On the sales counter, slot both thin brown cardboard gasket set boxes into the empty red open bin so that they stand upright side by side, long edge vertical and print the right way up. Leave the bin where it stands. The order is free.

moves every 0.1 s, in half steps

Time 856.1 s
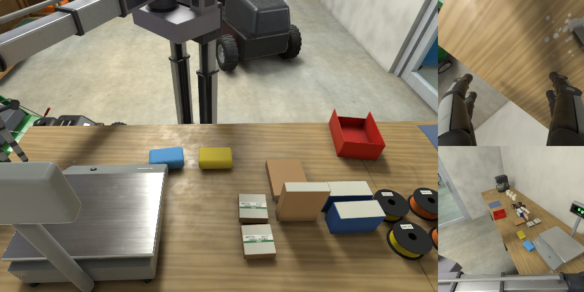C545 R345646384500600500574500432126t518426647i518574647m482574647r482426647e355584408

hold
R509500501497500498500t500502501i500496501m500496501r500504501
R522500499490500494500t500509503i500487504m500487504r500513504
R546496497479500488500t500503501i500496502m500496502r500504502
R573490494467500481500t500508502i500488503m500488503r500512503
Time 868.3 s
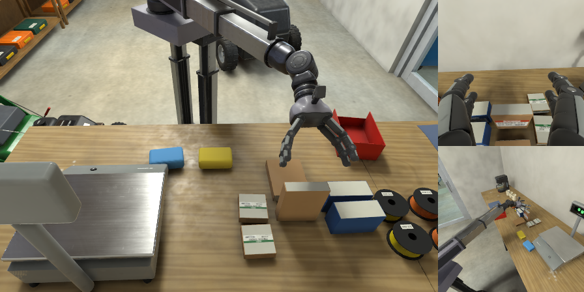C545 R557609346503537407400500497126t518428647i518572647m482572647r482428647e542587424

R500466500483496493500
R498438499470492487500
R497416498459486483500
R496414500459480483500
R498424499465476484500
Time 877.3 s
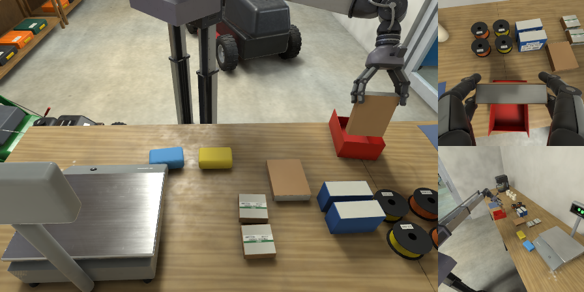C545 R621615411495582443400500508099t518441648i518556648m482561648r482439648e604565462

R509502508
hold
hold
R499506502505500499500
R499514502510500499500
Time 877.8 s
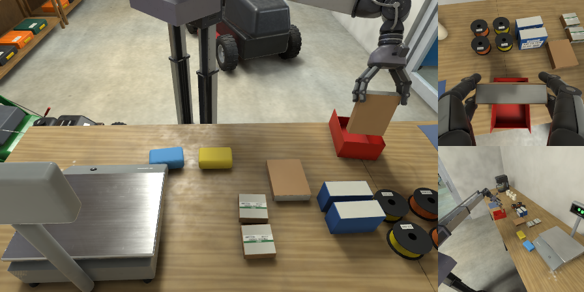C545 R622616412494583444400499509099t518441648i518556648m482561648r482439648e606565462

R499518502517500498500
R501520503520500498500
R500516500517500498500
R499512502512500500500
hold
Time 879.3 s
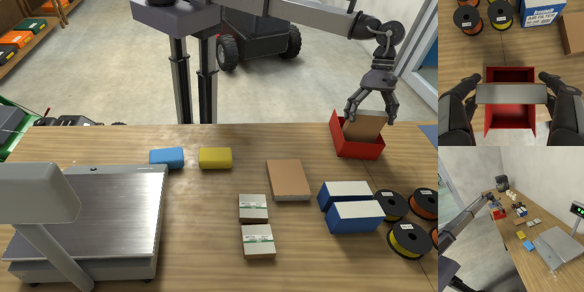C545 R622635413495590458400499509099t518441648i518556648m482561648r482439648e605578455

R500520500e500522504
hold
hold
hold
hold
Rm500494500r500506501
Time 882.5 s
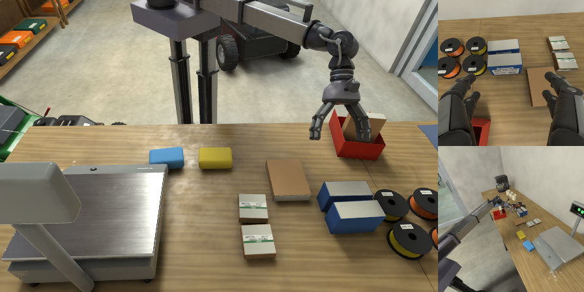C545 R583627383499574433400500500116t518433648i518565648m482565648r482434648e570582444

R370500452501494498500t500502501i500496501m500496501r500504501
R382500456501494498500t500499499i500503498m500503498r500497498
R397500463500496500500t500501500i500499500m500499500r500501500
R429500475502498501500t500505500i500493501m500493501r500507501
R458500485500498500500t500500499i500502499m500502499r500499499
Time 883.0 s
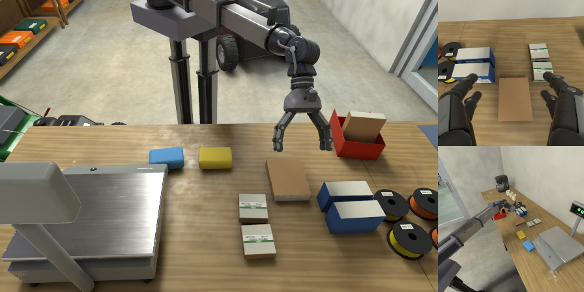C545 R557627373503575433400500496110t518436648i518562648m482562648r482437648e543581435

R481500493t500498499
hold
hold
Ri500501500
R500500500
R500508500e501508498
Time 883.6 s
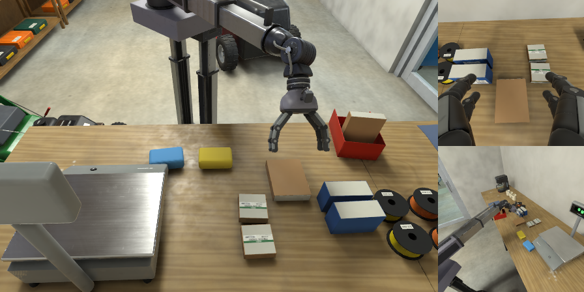C545 R556627373503574433400500496119t518433646i518567647m482567646r482433647e540581435

R500524500e501522498
R500542500e501538498
R501554498e501544494
R500560500e501546491
R500556500e501546494
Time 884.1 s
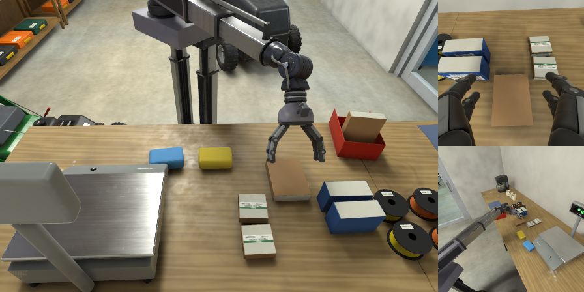C545 R556639373503576435400500496119t518433646i518567647m482567646r482433647e540591434

R500554500e502544497
R500552500e501546498
R500544500e501544503
R500532500e500538504
hold
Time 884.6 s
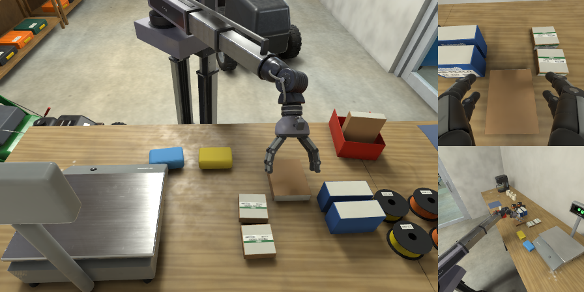C545 R556649372503574433400500496119t518433646i518567647m482567646r482433647e540603434

hold
hold
R500500500
hold
R499504497502500501500
R500514493511500502500
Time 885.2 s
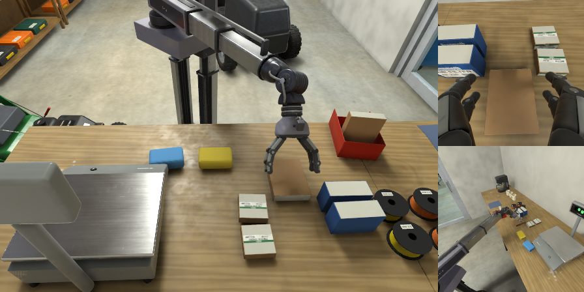C545 R556649372503575434400500496119t518433646i518567647m482567646r482433647e540603434

R501526487521500500500
R500536479530500501500
R502540476537500501500
R502538476538500502500
R501534478538500502500
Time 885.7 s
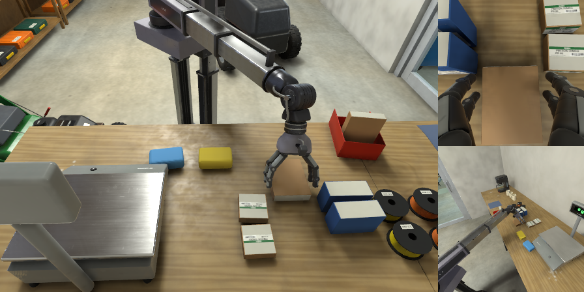C545 R556659367501591458400500496119t518433646i518567647m482567646r482433647e542603417

R499528481538500502500
R500524484538500502500
R500518484539500500500
R499514486539500500500
R500508488538500502500
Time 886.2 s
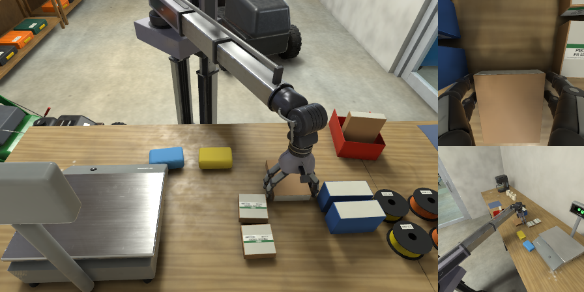C545 R556665365501600492400500496119t518433646i518567647m482567646r482433647e543603394

R502504489536500502500
R501498491531500502500
R500496496525500501500
R501494498519500499500
R501496498512500500500
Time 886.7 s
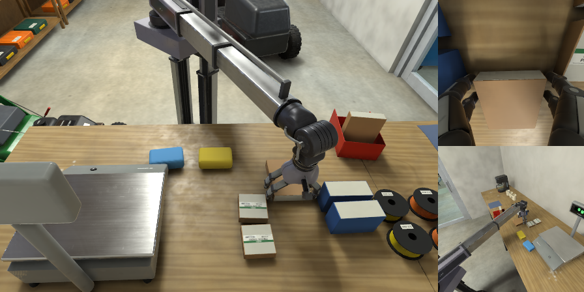C545 R556664364499599515400500496119t518433646i518567647m482567646r482433647e545603377

R499498497507500500500
R500500500
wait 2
Rt500503500i500498500m500497500r500502500
Rt500506500i500495500m500495500r500505500
Ri500495500m500495500r500505500
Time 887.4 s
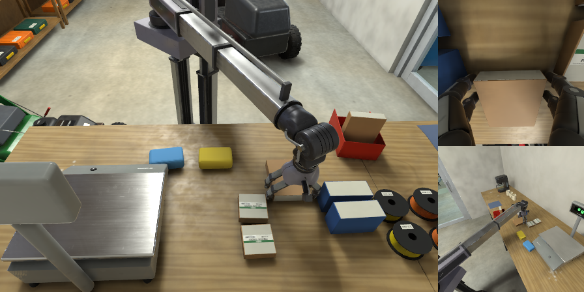C545 R556664364500598517400500496113t518436647i518565647m482564647r482435647e545603375

Ri500495500m500495500r500505500
Rt500502500
Rt500500501i500495501m500495501r500505501
Rt500504502i500491502m500491502r500510502
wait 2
R500496500i500493501
R500484500e500484500
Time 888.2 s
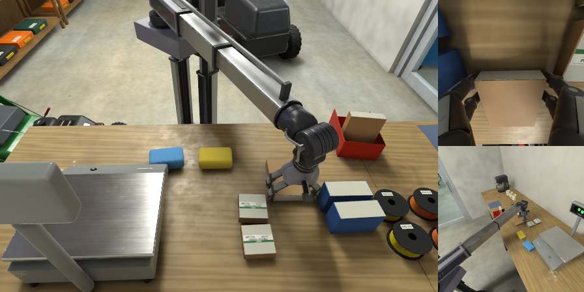C545 R556664364500598517400500496106t518438648i518560647m482560647r482439647e545603375

R500466500e500468500
R500454500e501456498
R500456500e500456500
R500468500e500468500
hold
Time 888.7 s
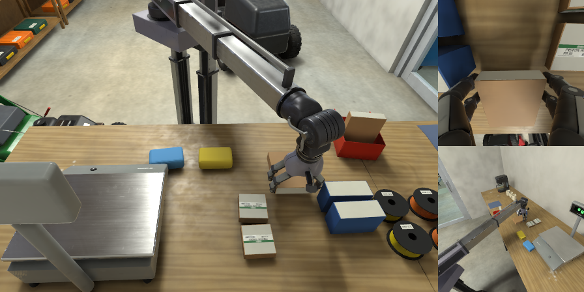C545 R556654364500598517400500496106t518438648i518560647m482560647r482439647e545593375

R500498500
hold
hold
R499498502
R499498506503494495500
R496498514504486486500
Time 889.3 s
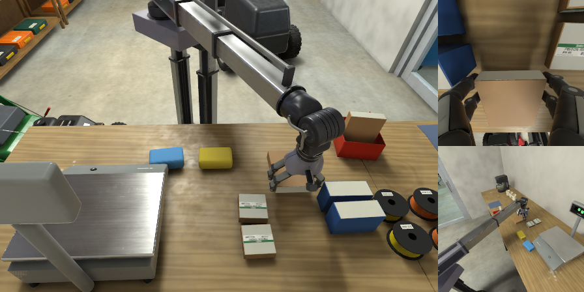C545 R556654364501598518400502494106t518438648i518560647m482560647r482439647e544593375

R494496526505474475500
R495492536504464465500
R497486540505458456500
R503480539501456454500
R507476536498456452500
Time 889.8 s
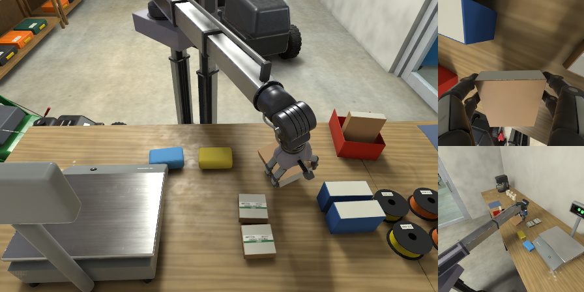C545 R556651373525594525413533463106t518438648i518560647m482560647r482439647e531593381

R510472534493458452500
R515468534492458451500
R517464531489462452500
R520460530485462450500
R521454528482464448500
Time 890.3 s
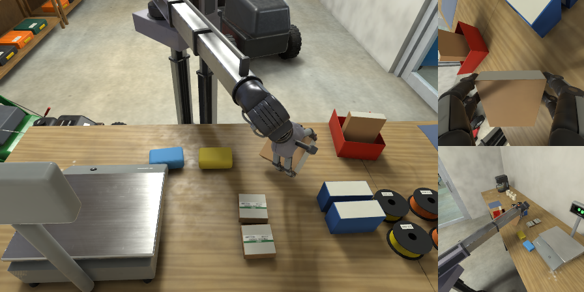C545 R561642382553579532454558433106t518438648i518560647m482560647r482439647e519593386

R523452528479468448500
R524450526476468449500
R526446527476470449500
R526442527475472448500
R526440527472476449500
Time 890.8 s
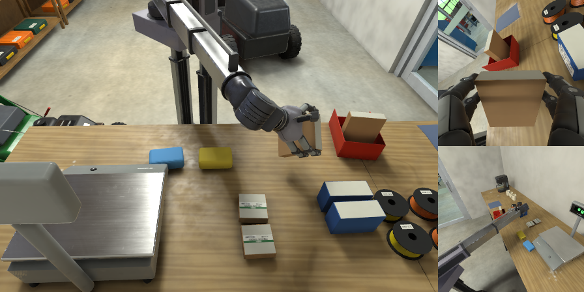C545 R568627390575555536503551414106t518438648i518560647m482560647r482439647e513593391

R526438527470478448500
R525434529467480446500
R523434528468484449500
R520438525470488452500
R517446522473490459500
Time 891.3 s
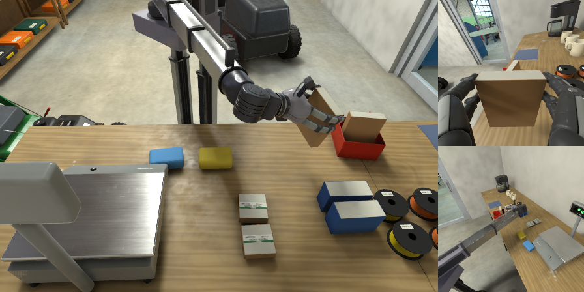C545 R575610397589528537534515407106t518438648i518560647m482560647r482439647e511593397

R512460516480494470500
R507474511489496480500
R503488506
R502496501
hold
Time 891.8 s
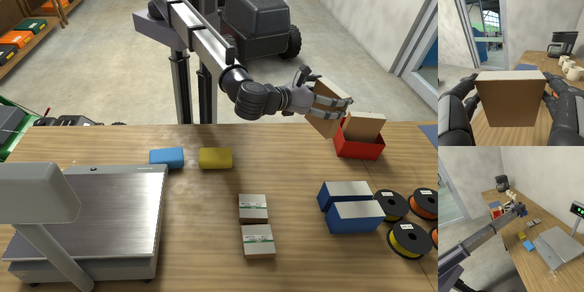C545 R577604399591517538539500408106t518438648i518560647m482560647r482439647e512593399

R500500500
hold
R500508500e499508502
R500520500498500499500e499520502
R500534500e499534502
R500544500e500540500
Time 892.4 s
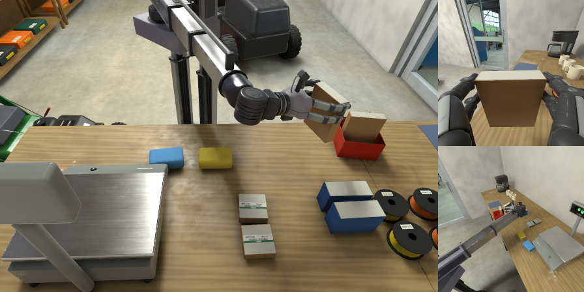C545 R577609399591517538539499408106t518438648i518560647m482560647r482439647e512597399

R500554500e500546500
R500560500e502546501
R500554500e502546501
R500552500e500544500
R500552500e500546500
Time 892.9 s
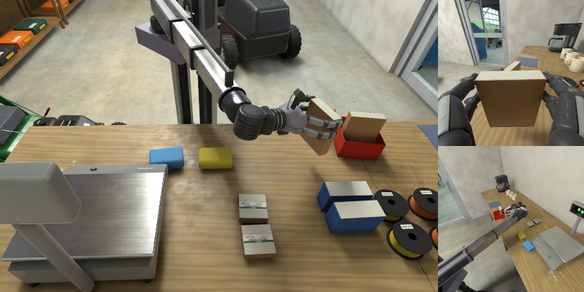C545 R577623399591519538539499408106t518438648i518560647m482560647r482439647e512610399

R500550500e500544500
R500548500e500546500
R500550500e500546500
R500550500e500544500
R500550500e500546500
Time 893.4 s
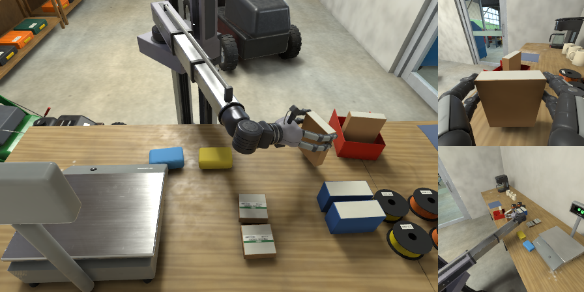C545 R577635399591519538539500408106t518438648i518560647m482560647r482439647e512622399

R500542500e500544500
R500532500e498540499
R500518500e500522500
hold
Rt500503500r500510502
hold
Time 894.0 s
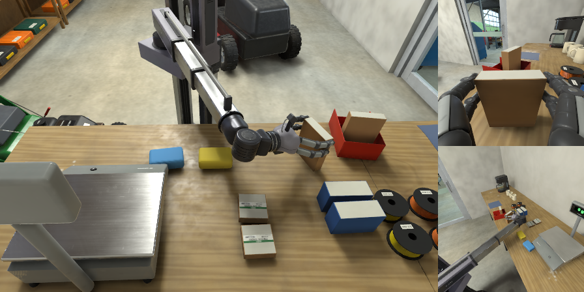C545 R577640399591517538539500408106t519439647i518560647m482560647r482439647e512630399

hold
R500500500500500500500
Ri500492501
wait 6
Rt500502500i500493501m500493501r500509501
Rt500501501i500497501m500497501r500504501
Rt500499500i500501500m500501500r500499500
Ri500501500m500501500
Rt500498500i500501500m500502500r500498500
Rt500498500i500502500m500502500r500498500
Rt500496500i500504500m500504500r500496500
Rt500493500i500508500m500508500r500493500
hold
hold
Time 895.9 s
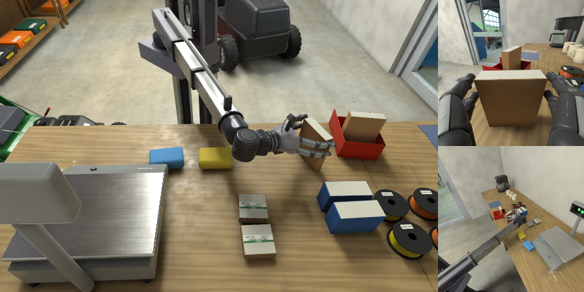C545 R577640399591517538539500408124t519430647i518570647m482570647r482430647e511630399

Ri500501500r500499500
Ri500501500
Rt500500499
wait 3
R500498500
R500492500e500492500
R500480500e500480500
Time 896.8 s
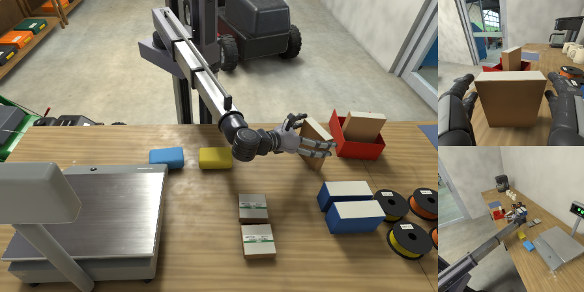C545 R577639399591517538539500408126t519429646i518572647m482571647r482429647e511629399

R500466500e500466500
R500456500e500460500
R500446500e498456499
R500440500e498454499
R500444500e498456499
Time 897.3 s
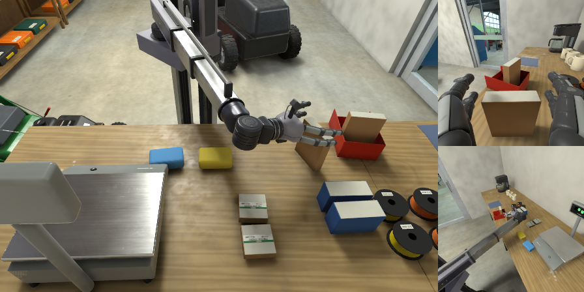C545 R577627399591515538539500408126t519429646i518572647m482571647r482429647e511618399

R500448500e500456500
R500448500e500454500
R500450500e500456500
R500450500e500456500
R500450500e500454500
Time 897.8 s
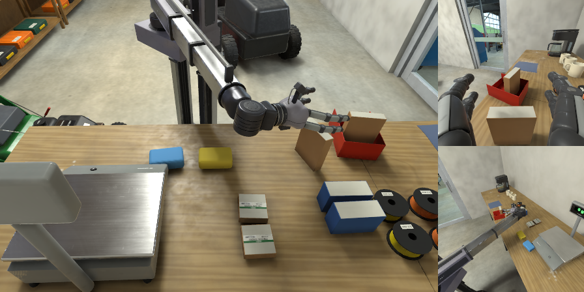C545 R577614399591515538539500408126t519429646i518572647m482571647r482429647e511606399

R500450500e500454500
R500450500e500456500
R500450500e500456500
R500450500e500456500
R500454500e500454500
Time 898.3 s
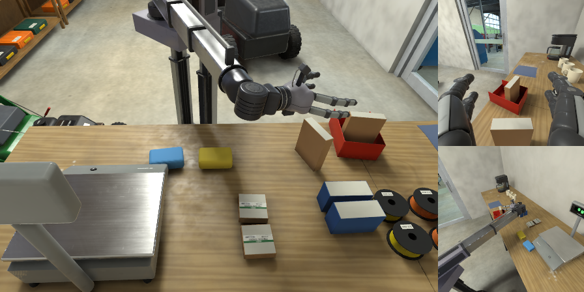C545 R577602399591515538539500408126t519429646i518572647m482571647r482429647e511593399

R500464500e502458501
R500478500e500474500
hold
hold
hold
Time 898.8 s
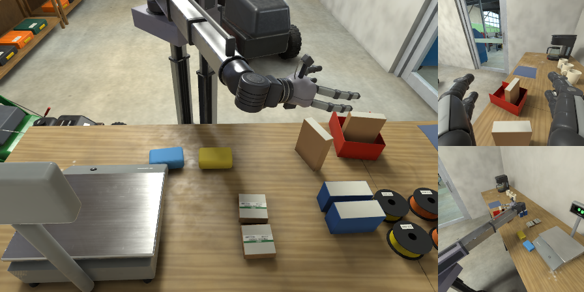C545 R577598399591517538539500408126t519429646i518572647m482571647r482429647e511587399

hold
R505510503499500506500
R510526503496500511500
R517548507491500523500
R520568509486502531500
R518578508485502538500
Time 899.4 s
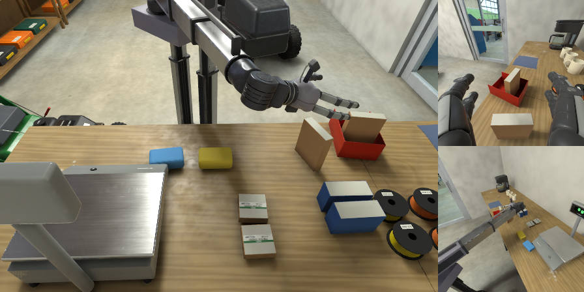C545 R580608401587533536538500408126t519429646i518572647m482571647r482429647e516587401

R513580505484500539500
R510580503483500541500
R506576501483500541500
R503572502483500541500
R503564502484500539500
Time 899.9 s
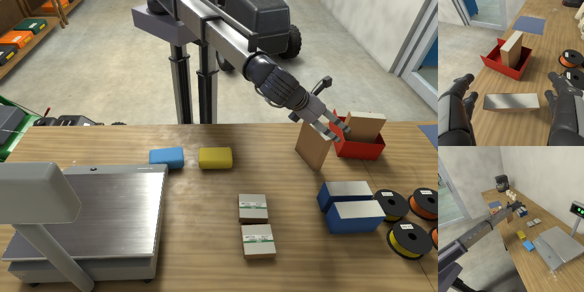C545 R582628401569566529538500408126t519429646i518572647m482571647r482429647e528587406

R502552501487502534500
R503540499488502528500
R502526501492500518500
R502516501496500511500
R500508500499500506500
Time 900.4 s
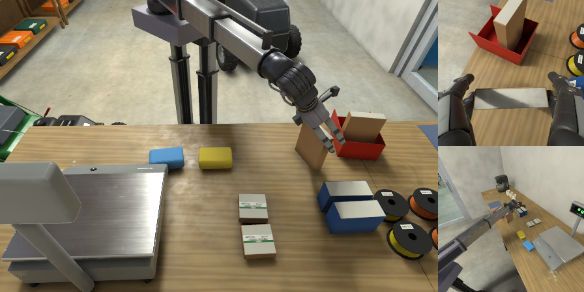C545 R582638401553582521538500407126t519429646i518572647m482571647r482429647e537587410

hold
hold
R502500501
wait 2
Rt500506500i500495500m500495500r500505500
Rt500512500i500489500m500490500r500510500
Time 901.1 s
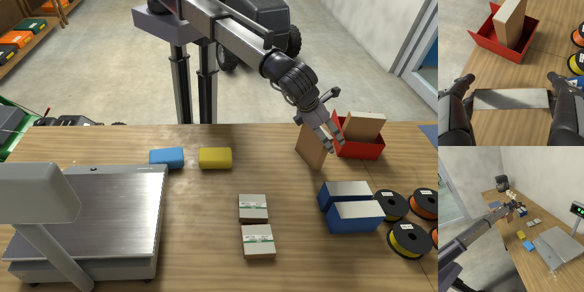C545 R582638401552583521538500407120t519433647i518568647m482568647r482432647e537587410

Rt500510500i500489499m500490499r500510499
Rt500501501i500497501m500497501r500503501
Rt500502501i500496502m500494502r500506502
Rt500502501i500496502
Rt500505500i500493501m500492501r500508501
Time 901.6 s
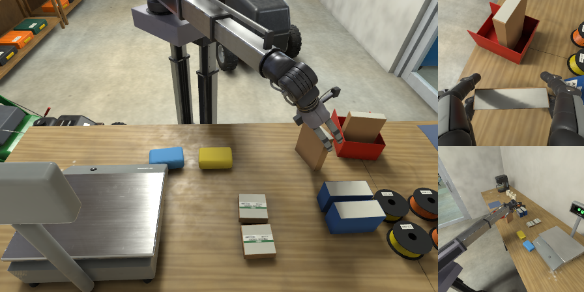C545 R582638401552583521538500407102t519441648i518558649m482561648r482439648e537587410

Rm500493501
hold
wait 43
R500496500
R500484500e498486499
R500468500e498468499
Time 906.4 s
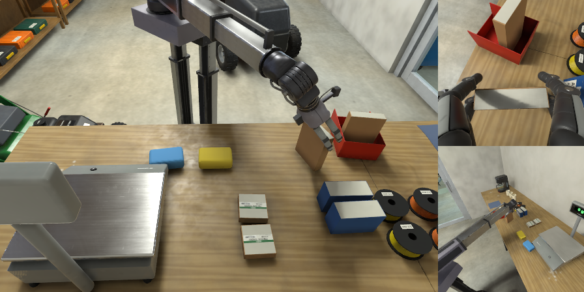C545 R582637401552583521538500407096t519443647i518555649m482561648r482439648e537586410

R500452500e497458498
R500442500e494454499
R500442500e494454499
R499444502e496454500
R499448502e497456501
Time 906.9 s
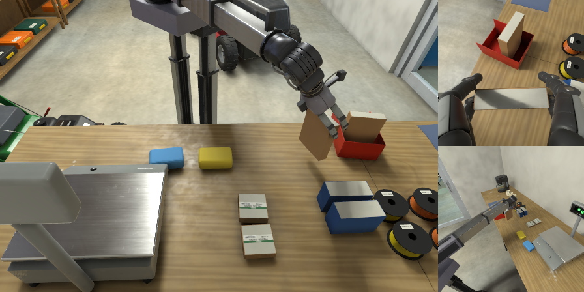C545 R582624401554581522538500407096t519443647i518555649m482561648r482439648e536574410

R500450500e500456500
R501456498e504454500
R500470500e506466501
hold
hold
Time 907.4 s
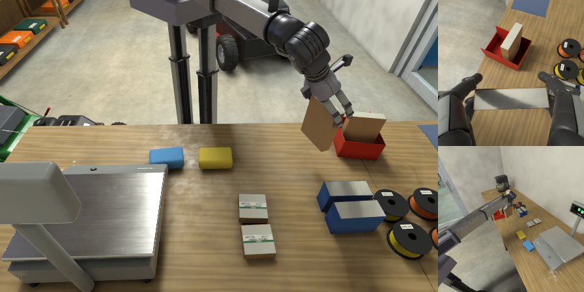C545 R582615401552583521538500407096t519443647i518555649m482561648r482439648e537565410

hold
hold
hold
R500500507500494500500
R502500517500488500500
R502500532500478500500
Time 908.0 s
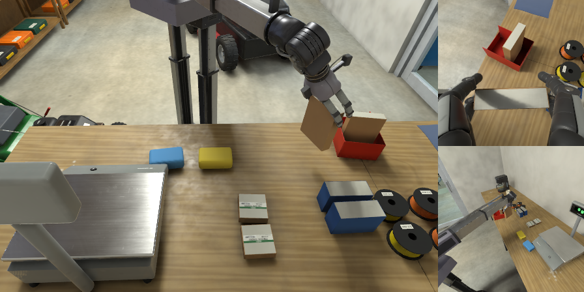C545 R582616403551583523542500409096t519443647i518555649m482561648r482439648e538565410

R504498544500468500500
R504500556500458500500
R506500561500452500500
R509500563500450500500
R512498563500450500500
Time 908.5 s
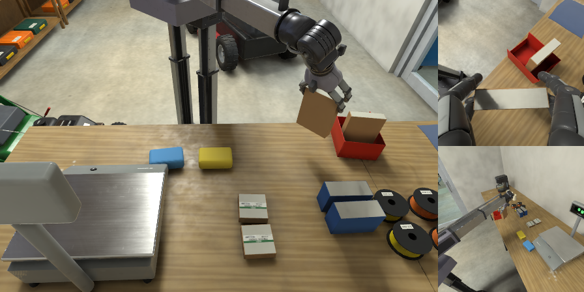C545 R583616418539583540572499431096t519443647i518555649m482561648r482439648e545565414

R514500559500450500500
R521500556500450500500
R531500553501450498500
R542498548500452500500
R558500539502458501500
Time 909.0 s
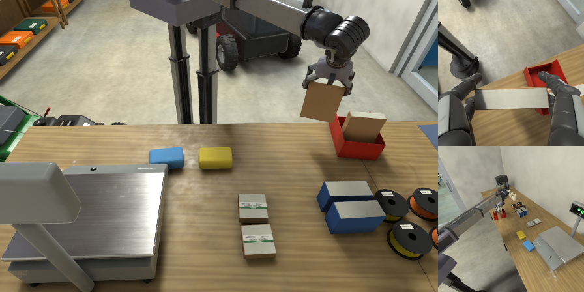C545 R589615433518582554595499470096t519443647i518555649m482561648r482439648e563565420

R575500530502464501500
R589500515500478500500
R596498505500488500500
R593498499
R586500492
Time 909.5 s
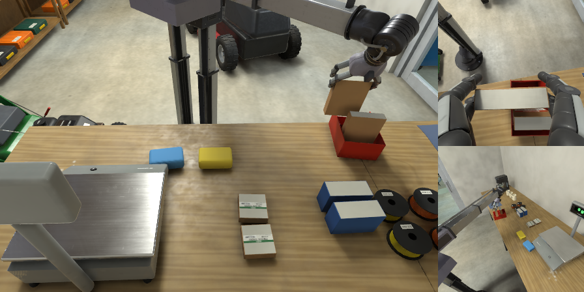C545 R612615438507582557599499489096t519443647i518555649m482561648r482439648e591565421

R568502491
R551500493
R535500495
R521500496
R510500499
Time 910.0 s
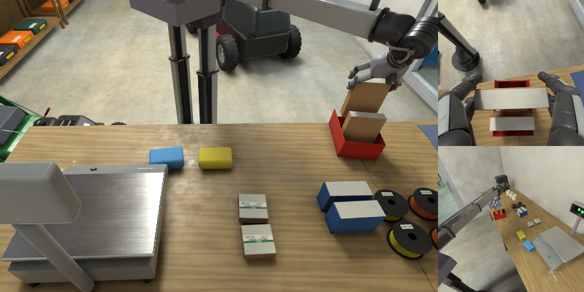C545 R624616436507582557599499489096t519443647i518555649m482561648r482439648e603565419

hold
hold
hold
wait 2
R500508500e500508500
R500524500e500524500
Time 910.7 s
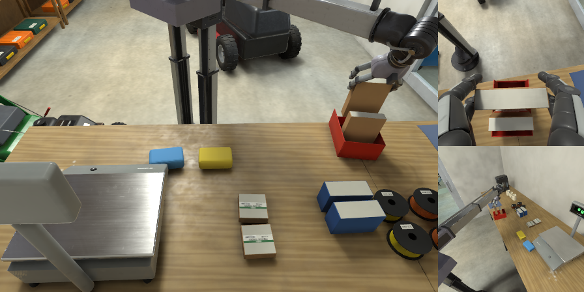C545 R625616436507582557599499489096t519443647i518555649m482561648r482439648e603565419

R500540500e499538502
R500554500e500546504
R500562500e499546509
R500556500e500546507
R500554500e499544502
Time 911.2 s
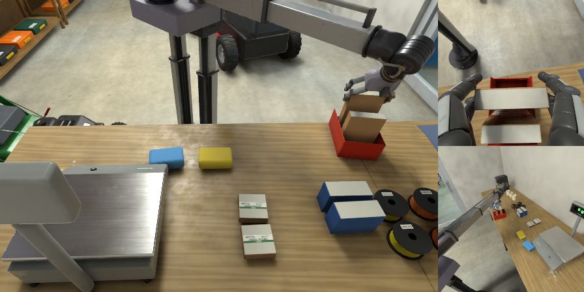C545 R625628436507583555599499489096t519443647i518555649m482561648r482439648e603577420

R498554499e499544502
R500546500e499544497
R500532500e500538493
hold
hold
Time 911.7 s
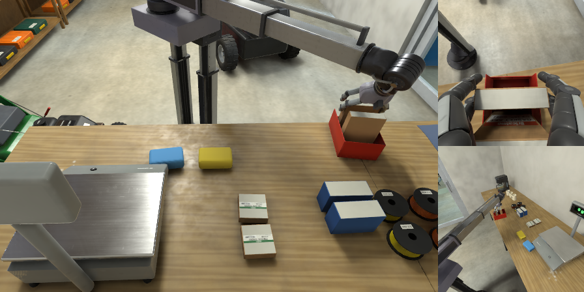C545 R625638436507582557599499489096t519443647i518555649m482561648r482439647e603587419

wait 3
R500500500
Rt500499500i500501500m500494501r500505501
Rt500494501i500506500m500500501r500500501
Rt500489500i500513499m500507500r500493500
Rt500488499i500515498m500510499r500490499
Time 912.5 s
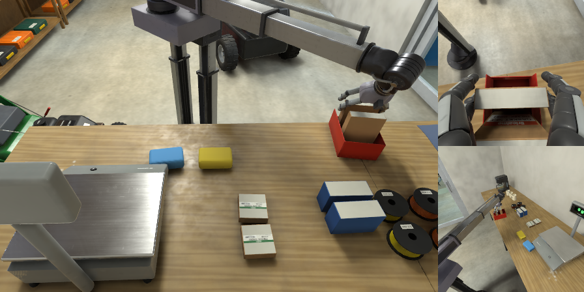C545 R625637436507582557599499489113t519435648i518564649m482565648r482435648e603587419

Rm500509499r500491499
Rt500496499r500496499
Rm500501499
Rm500499500
hold
hold
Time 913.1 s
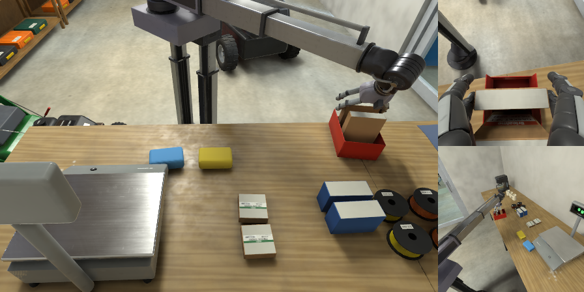C545 R625637436507582557599499489126t519429647i518571647m482571647r482429647e603587419

hold
R500492500e500492500
R500478500e500478500
R500460500e501464498
R500448500e499456497
R500446500e500454496
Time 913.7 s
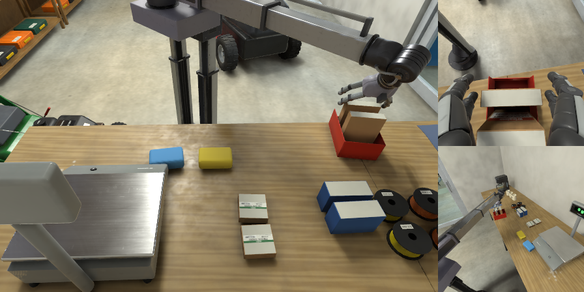C545 R625630436507582557599499489126t519429647i518571647m482571647r482429647e603580419

R500450500e499456497
R500458500e500454504
R500474500e500472504
hold
hold
